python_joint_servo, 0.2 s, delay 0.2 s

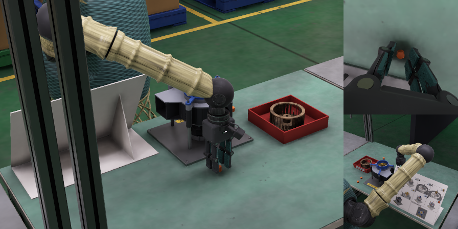R joints 123 27 44 94 -59 -62 54, 798 -138 30, 0 0 -100, -11 -99 0, 32. Torso joints 508. Base. Camera 1816 -1129 987, -68 55 -49, 65 76 -4
arm.servo_j([2.145, 0.471, 0.765, 1.649, -1.038, -1.082, 0.939])
arm.gripper.move(0.032)
torso.move(0.508)
base.move(0.000, 0.000, 0.000)

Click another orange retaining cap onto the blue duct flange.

arm.servo_j([2.132, 0.472, 0.766, 1.652, -1.052, -1.073, 0.947])
